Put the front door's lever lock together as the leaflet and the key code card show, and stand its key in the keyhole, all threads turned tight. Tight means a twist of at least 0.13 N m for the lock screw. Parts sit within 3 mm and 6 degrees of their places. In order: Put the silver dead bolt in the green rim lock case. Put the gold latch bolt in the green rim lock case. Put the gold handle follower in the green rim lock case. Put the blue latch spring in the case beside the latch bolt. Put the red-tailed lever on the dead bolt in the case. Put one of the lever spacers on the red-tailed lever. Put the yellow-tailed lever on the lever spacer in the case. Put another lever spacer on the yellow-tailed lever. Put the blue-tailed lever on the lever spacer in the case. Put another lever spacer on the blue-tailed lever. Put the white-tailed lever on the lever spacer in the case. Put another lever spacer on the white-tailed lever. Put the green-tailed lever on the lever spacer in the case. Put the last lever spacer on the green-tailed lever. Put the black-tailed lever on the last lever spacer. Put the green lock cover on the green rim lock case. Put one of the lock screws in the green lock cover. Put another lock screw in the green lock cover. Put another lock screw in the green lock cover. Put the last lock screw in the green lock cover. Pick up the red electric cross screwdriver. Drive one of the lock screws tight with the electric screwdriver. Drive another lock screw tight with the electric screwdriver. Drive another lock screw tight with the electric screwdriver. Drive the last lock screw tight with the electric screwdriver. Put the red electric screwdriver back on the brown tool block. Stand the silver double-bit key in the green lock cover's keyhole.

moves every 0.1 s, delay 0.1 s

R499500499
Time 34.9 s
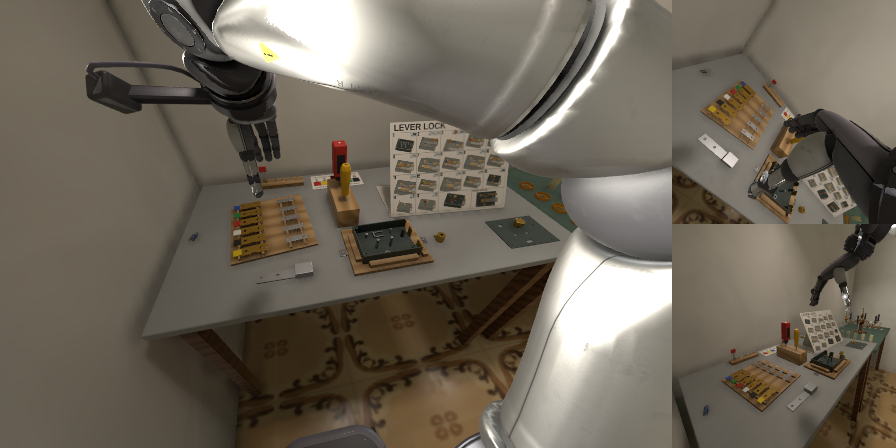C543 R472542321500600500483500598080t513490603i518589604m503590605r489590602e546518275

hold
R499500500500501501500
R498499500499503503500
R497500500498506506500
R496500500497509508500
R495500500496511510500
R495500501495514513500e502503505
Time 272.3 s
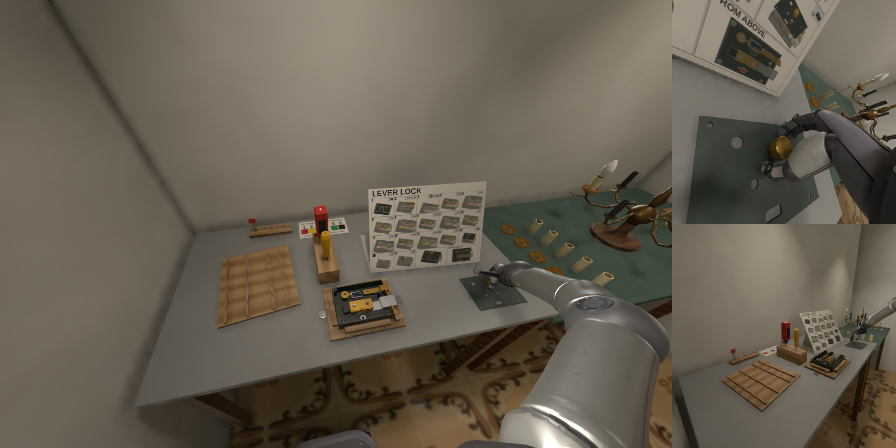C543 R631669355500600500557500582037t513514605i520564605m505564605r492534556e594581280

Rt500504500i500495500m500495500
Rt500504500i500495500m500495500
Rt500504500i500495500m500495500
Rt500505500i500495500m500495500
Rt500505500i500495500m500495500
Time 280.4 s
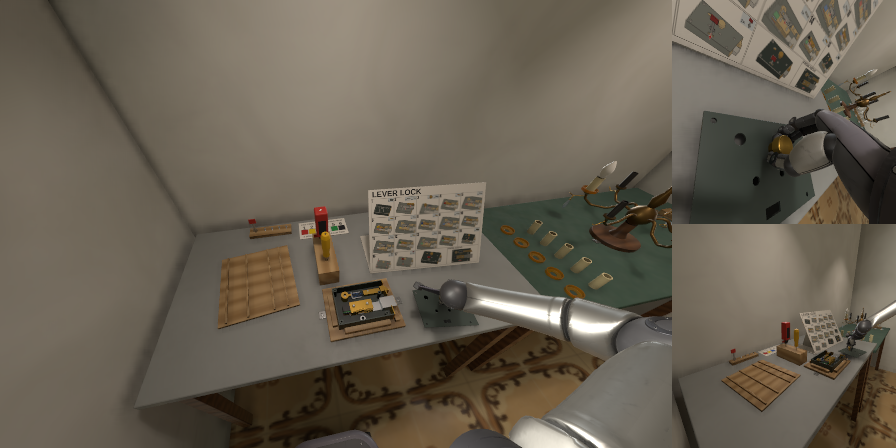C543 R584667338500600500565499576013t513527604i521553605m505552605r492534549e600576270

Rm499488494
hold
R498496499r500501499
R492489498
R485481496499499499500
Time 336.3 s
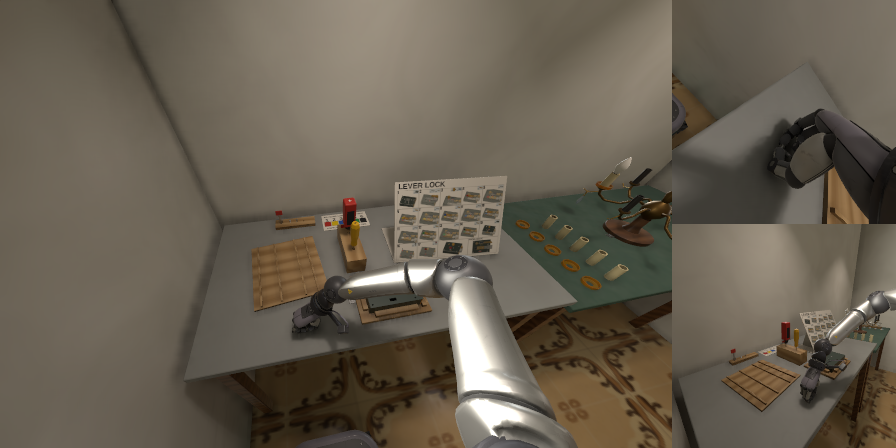C543 R477675318500600500402500478000t515529590i516546590m506537558r492534552e557589306

R499501500t500502500i500499500
Rt500503499r500501498
Rt500504499i500498500m500500499
hold
R499500500m500501499r500501499
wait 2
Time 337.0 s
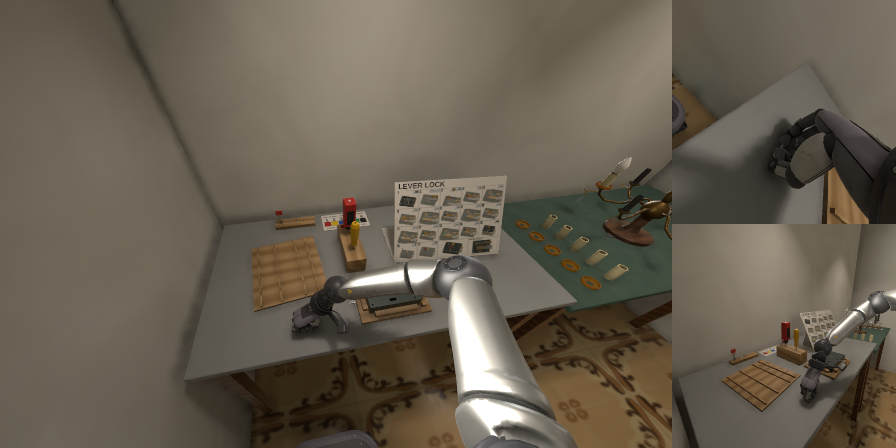C543 R477675318500600500402500478000t515529590i516545591m506537555r492535549e557590306

hold
hold
hold
R499499500
hold
R499497500
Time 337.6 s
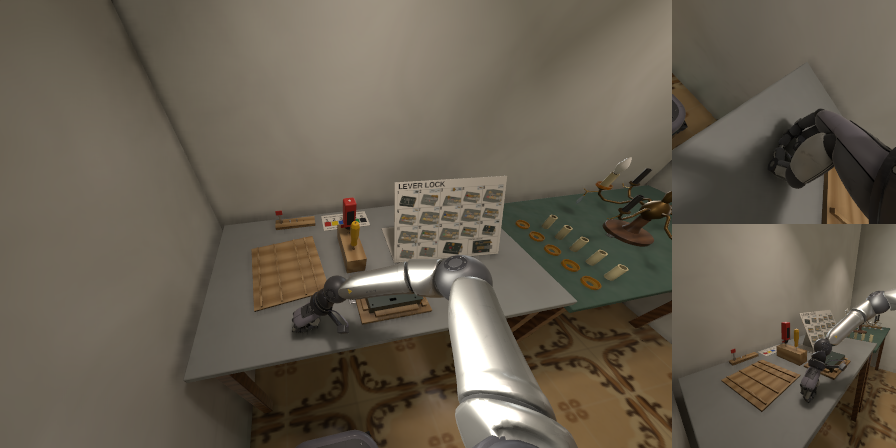C543 R477675318500600500402500478000t514529590i516546591m506538555r492535549e557589306

R499494499
R500491499i501496498
R501487499501499500500t500502499i500497498
R505479501503493500500t500502500m500499501r500500501
R510472502507485500500m500499502
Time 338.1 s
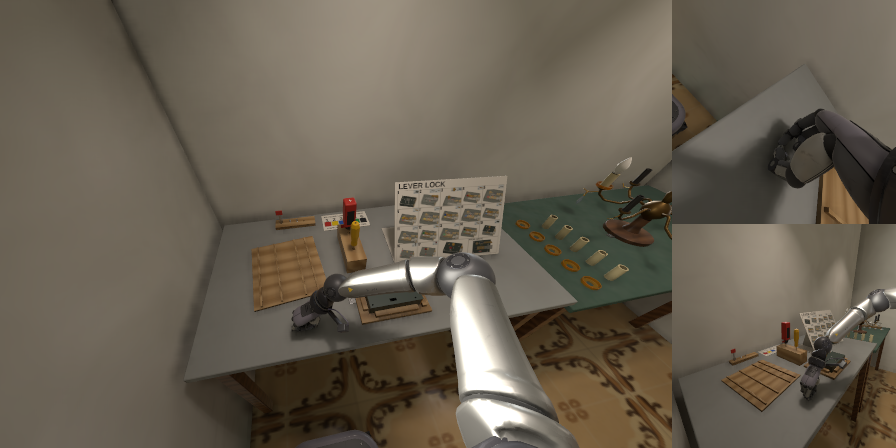C543 R477672318500600501402500478000t514529590i516546592m506538555r492535549e557587306

R518471503510477500500
R525474505513472500500i500497499r500499501
R530480506514469498500
R531484506515469497500
R531489506515469495500
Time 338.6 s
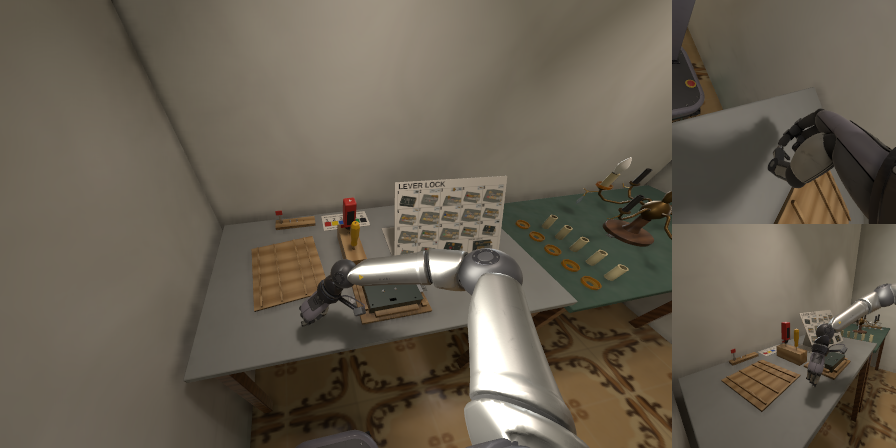C543 R484662320498599513412504452000t514529591i516546592m506537556r492535550e565582303

R530491506515469494500
R529493505515470493500
R528494505515470492500
R528496505516471490500
R527497505516471489500
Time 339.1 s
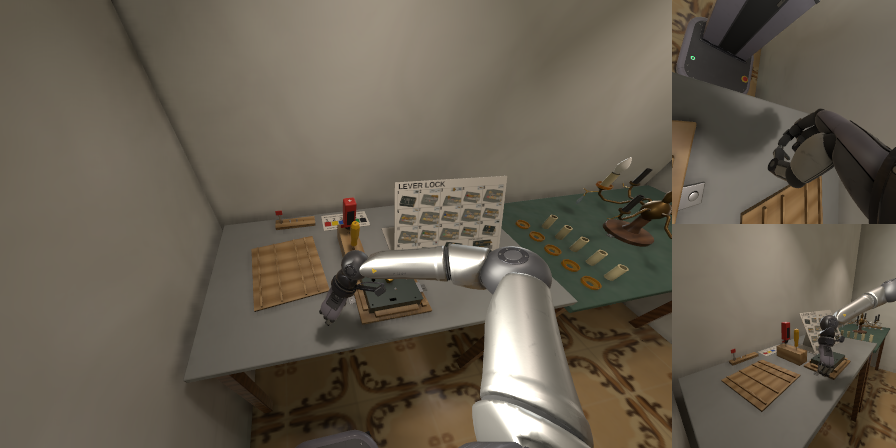C543 R499657324493593536448527419000t514529591i516546592m506537556r492534550e571578300

R527497505516472488500
R526497504516473487500
R526498504517474485500
R526498504517474484500
R526498504517475483500e505492496
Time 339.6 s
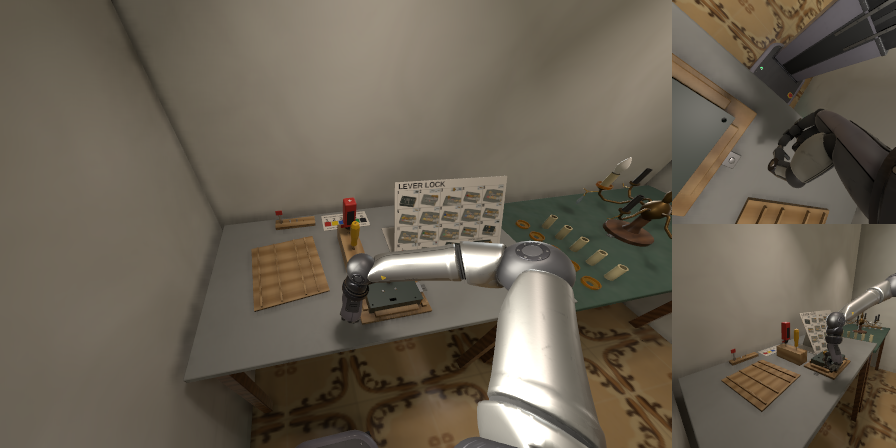C543 R511656327490583554492554416000t514529591i516546592m506537556r492534550e574572299

R526498503517476483500
R526498503518477482500
R526498503518478481500
R526498502518479479500
R526498500518480479500
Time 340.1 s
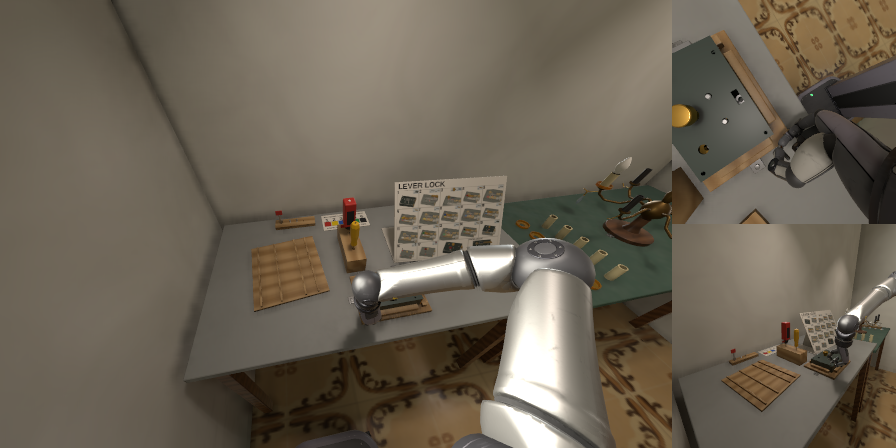C543 R523655329487570571536570438000t514529591i516546592m506537556r492534550e576569297

R527497498519481478500
R527496496519482477500
R528496498519483476500
R528497502519484476500
R528498506519485475500
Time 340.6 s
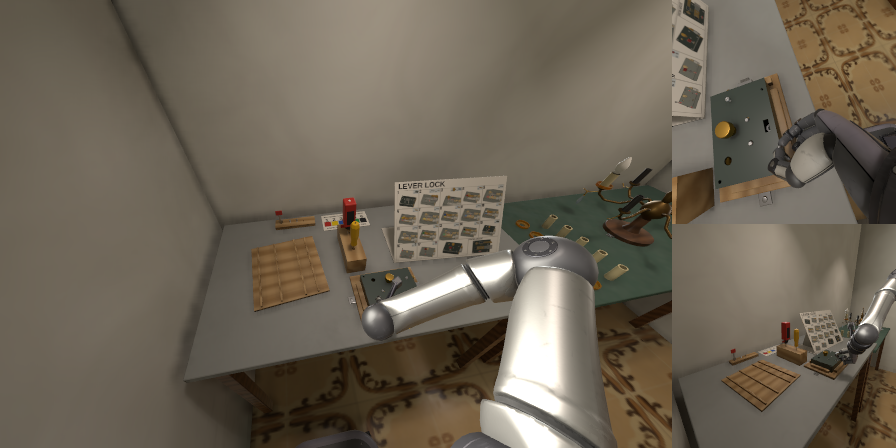C543 R535654329485553584573563473000t514529591i516546592m506537556r492534550e576568297

R529499509519486474500
R530499511519488474500
R531501512519489474500
R533502513520491473500
R534504514519492474500
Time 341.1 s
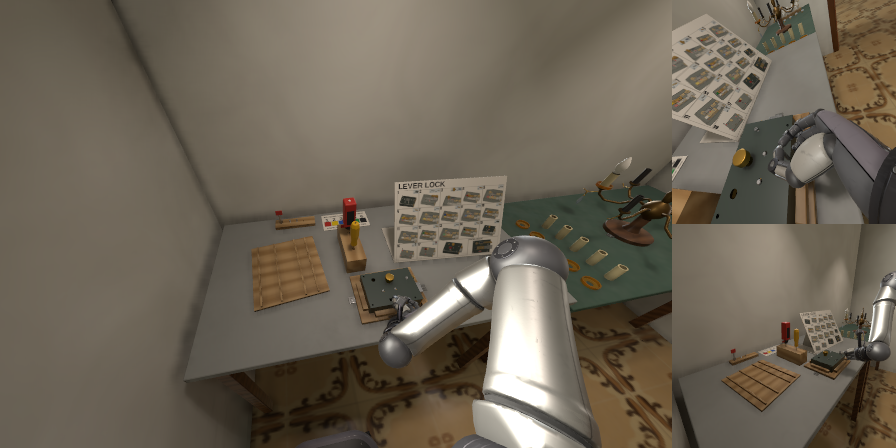C543 R548653333484533593594533505000t514529591i516546592m506537556r492534550e571572301

R530507513516494478500
R524509510512496484500
R515507505507498490500
hold
R501500500
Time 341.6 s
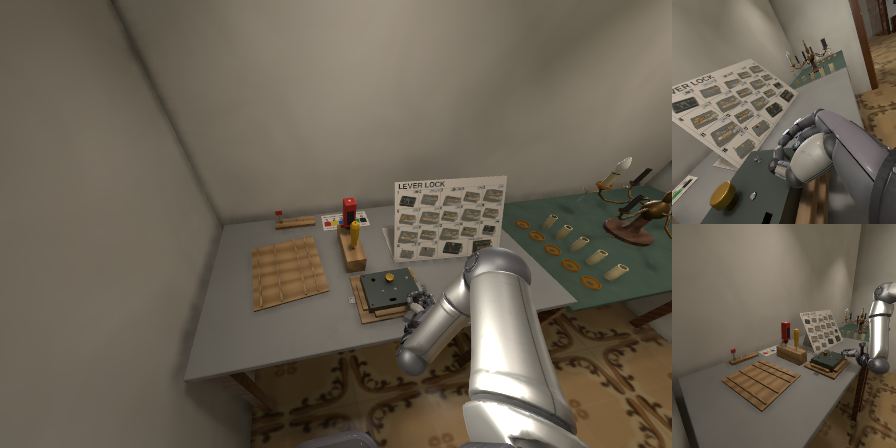C543 R561656339482517597598501518000t514529591i516546592m506537556r492534550e566582303

hold
hold
hold
R499499500495500499500
R499499501490500498500
R498498501487500498500
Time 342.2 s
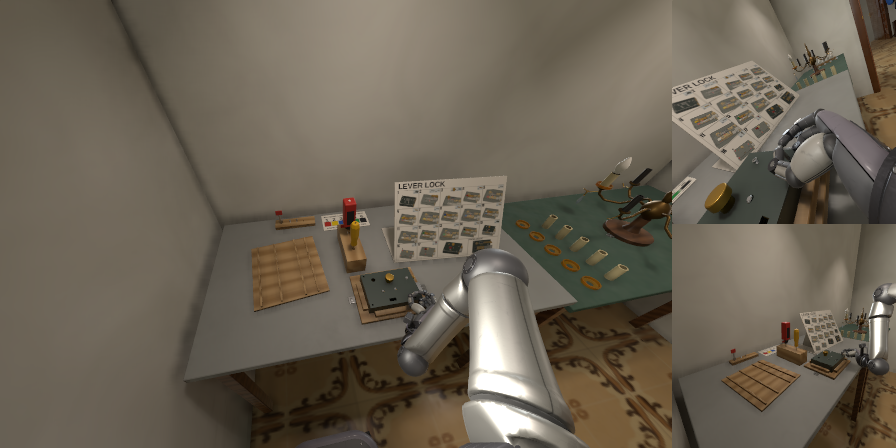C543 R561656339483518597598499518000t514529591i516546592m506537556r492534550e566582303

R498499501486500498500
hold
R499499500495500499500
hold
hold
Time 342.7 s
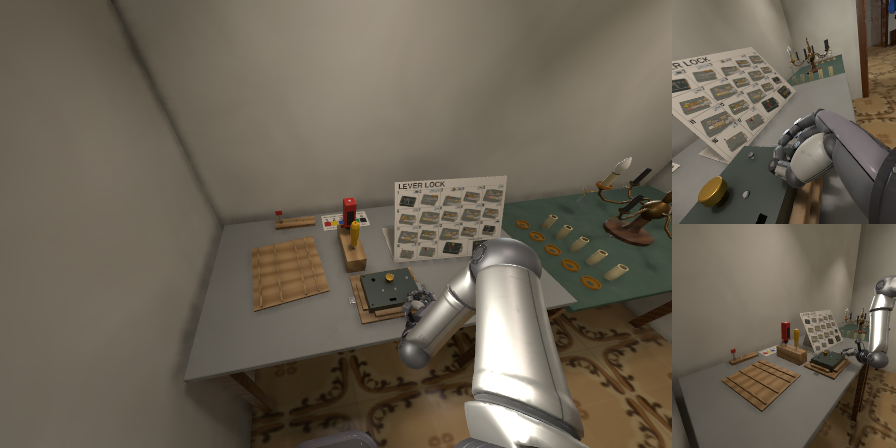C543 R561656339483534593598500518000t514529591i516546592m506537556r492534550e567575303

hold
hold
hold
R498499500
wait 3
R500500500
R500501500
R500502500
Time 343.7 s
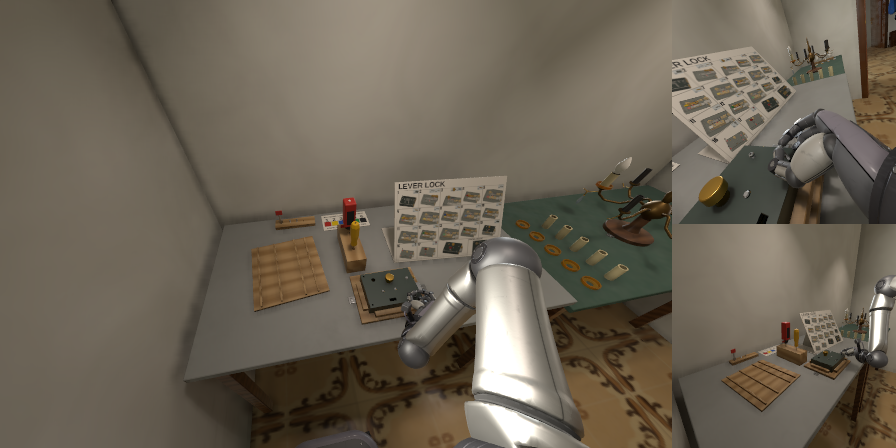C543 R561656339484534593598500518000t514529591i516546592m506537556r492534550e566575303

hold
R499502499
R499502499
hold
R499501500
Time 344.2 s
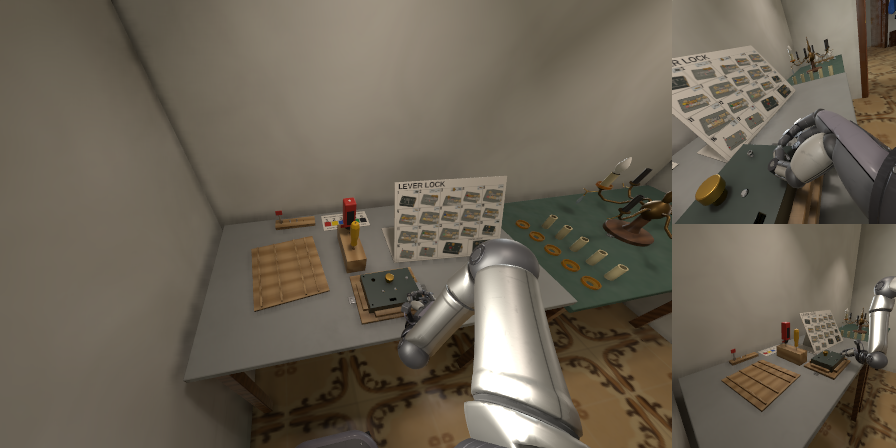C543 R561657340484534593598500518000t514529591i516546592m506537556r492534550e566576303

hold
R499500501
R499500500
hold
hold
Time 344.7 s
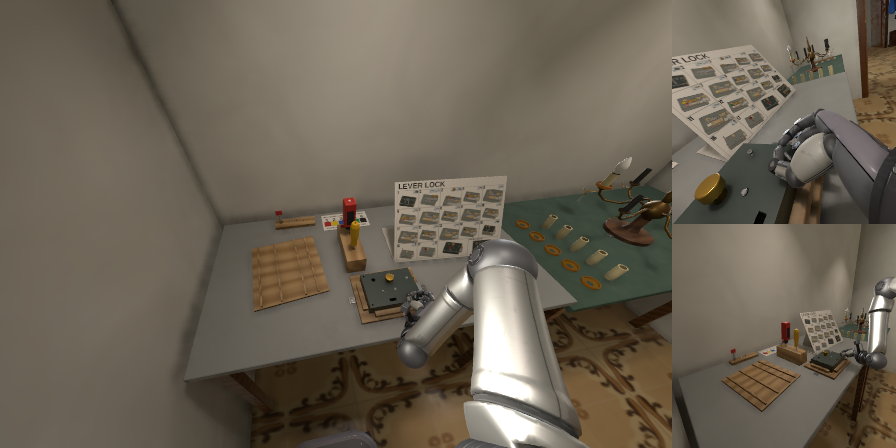C543 R561658340484534592598500518000t514529591i516546592m506537556r492534550e566576303

hold
R500500498i501497498
hold
R501500497
Rr500501500
R500500498
R500500498
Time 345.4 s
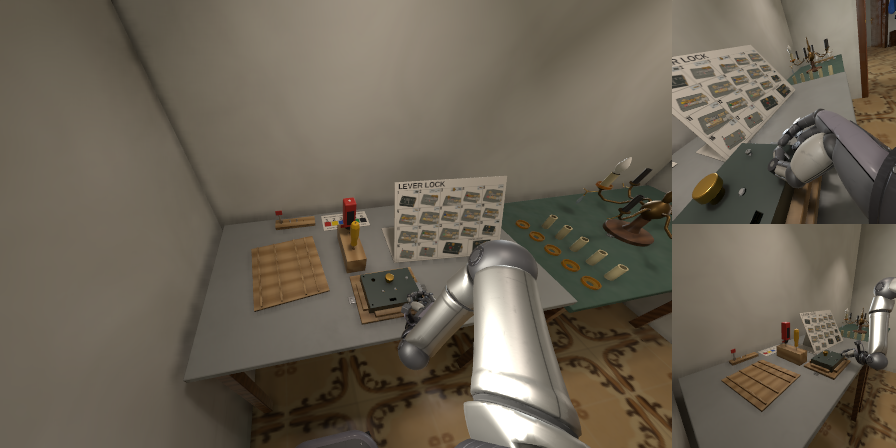C543 R561658339484534593598500518000t514529591i516546592m506537556r492534550e566577303

R500500498m500500499r500500499
R500500498t500503498
R500500498i500496498
hold
Rt500504499
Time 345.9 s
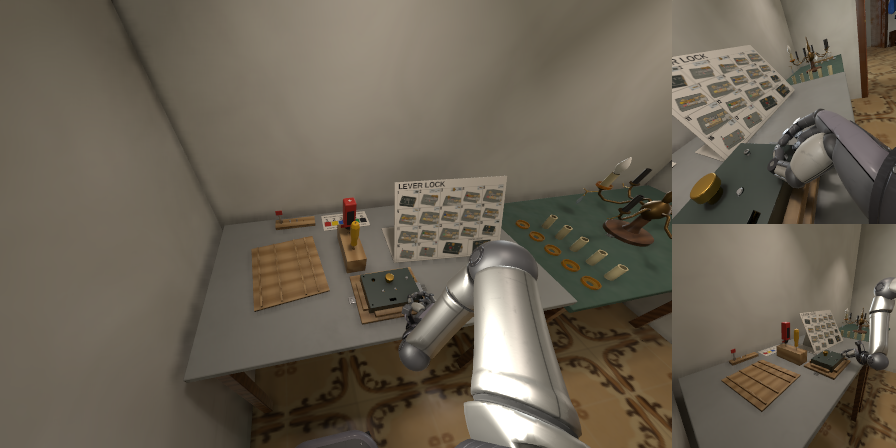C543 R561658339484534593598500518000t515529591i516546592m506537556r492535549e566577303

hold
hold
Rt500503499i500497499
Rm500500501r500500501
R499499499504500501500
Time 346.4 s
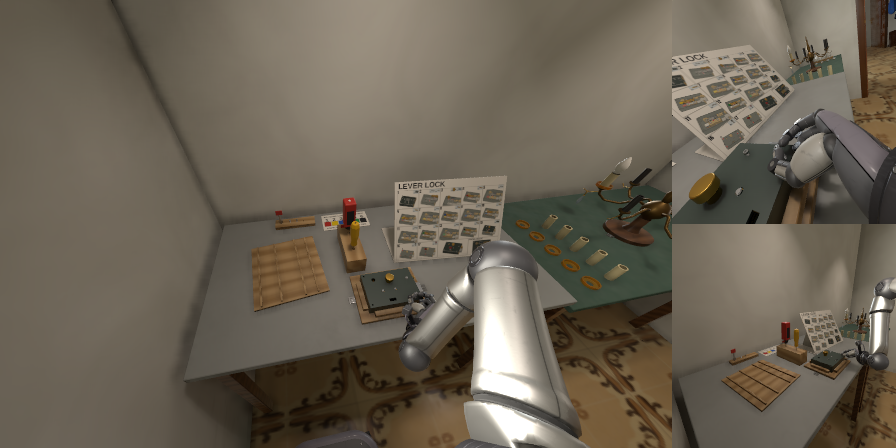C543 R561658339484534593598500518000t515529591i516545592m506537555r492535549e566577303

R499499498507500503500
R499500498510500504500
R500500498511500504500
R500500498511500504500
R499500499510500504500
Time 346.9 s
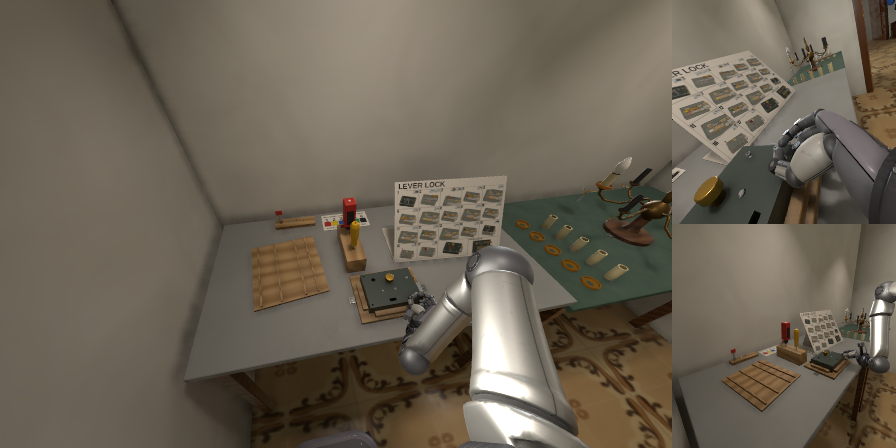C543 R561658338483524595598502518000t514529591i516545592m506537556r492535550e567581303

hold
hold
R499499499
hold
hold
hold
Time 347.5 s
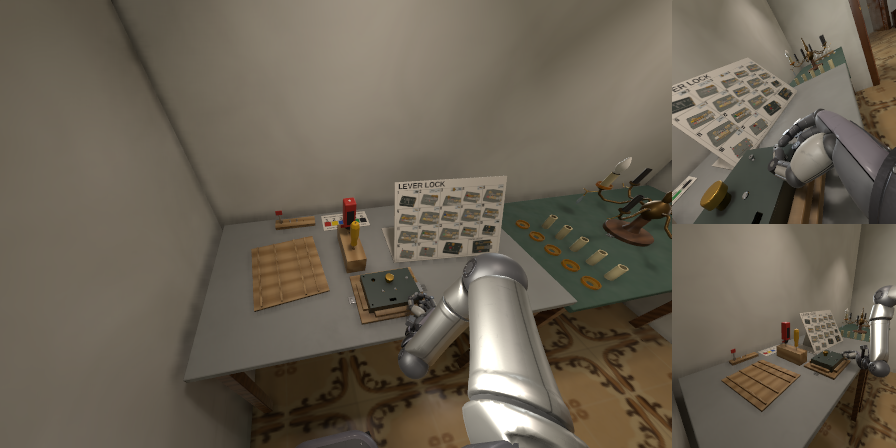C543 R561658338482515597598504518000t514529591i516545592m506537556r492535550e567584303

R499500500
R499501500
R499502500
hold
hold
hold
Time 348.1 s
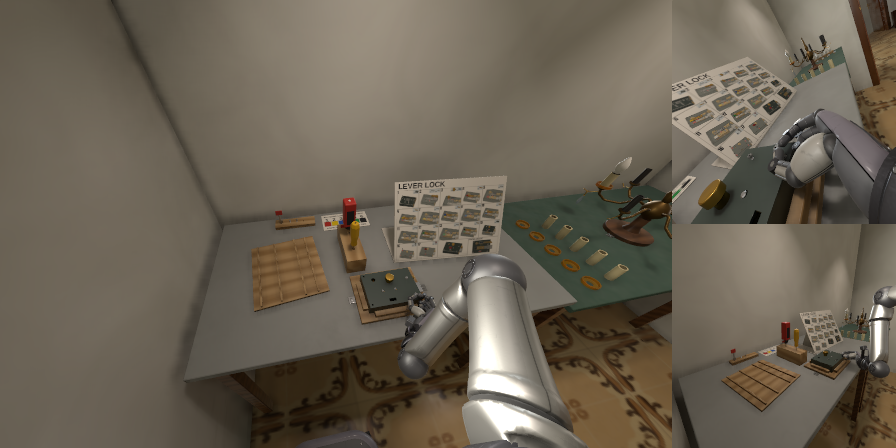C543 R561659338482515597598504518000t514529591i516545592m506537556r492535550e566585303

R499500499
R499501499
R499502499
R499503499
hold
hold
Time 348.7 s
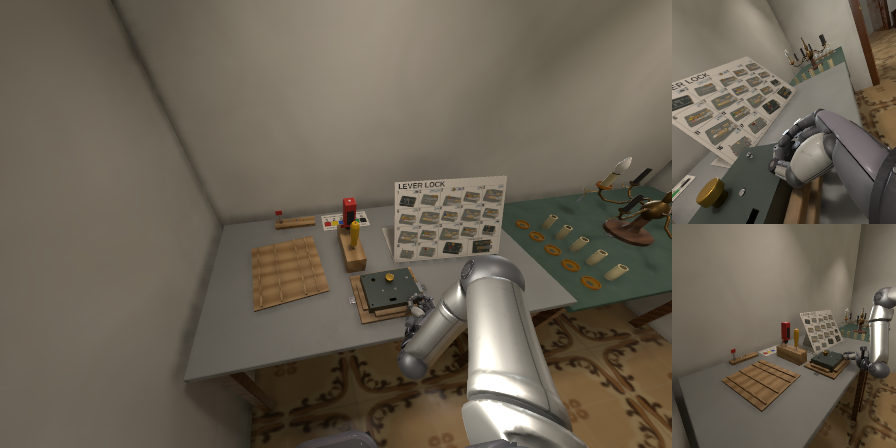C543 R561660338482515597598504518000t514529591i516545592m506537556r492535550e566586303

hold
Rt500502499i500498499m500500501
Rt500501500i500499500m500500501
Rt500499500i500501500m500500499
Rt500497500i500502500m500500499
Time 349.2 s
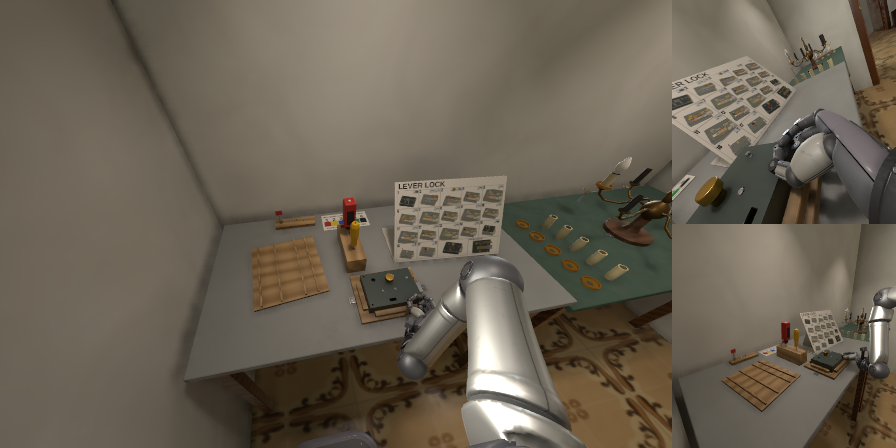C543 R561660338482515597598504518000t514529591i516545592m506537557r492535550e566586303

Rt500496500i499504500
Rt500495500i499508500m500500502r500499502
Rt500498500m500500505r500499504
Rr500499504
R500498500m500500504r500500503
